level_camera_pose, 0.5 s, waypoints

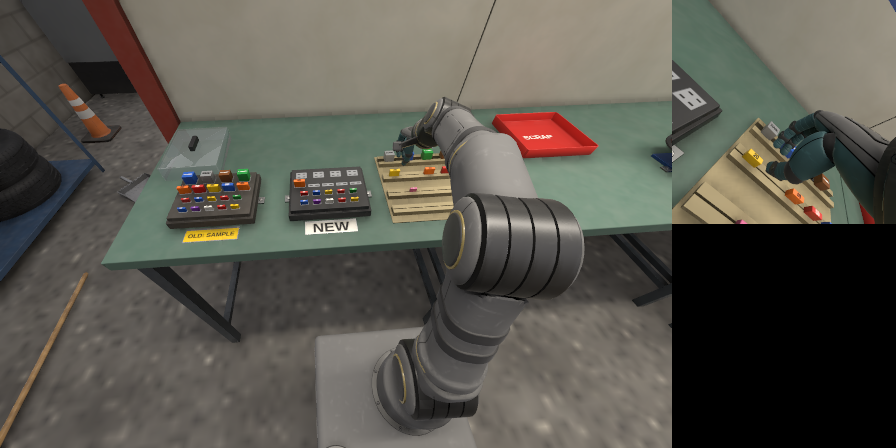R 179 415 557, -1 99 11, -8 -11 99, 18, tips 12 24 104, 20 54 105, 6 54 105. Base. Camera 505, 0 78 62, 100 0 0
R545604389499599511492489599018t500500500i500500500m500500500 B500500500

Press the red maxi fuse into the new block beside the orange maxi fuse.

R577608396499599510492490599018
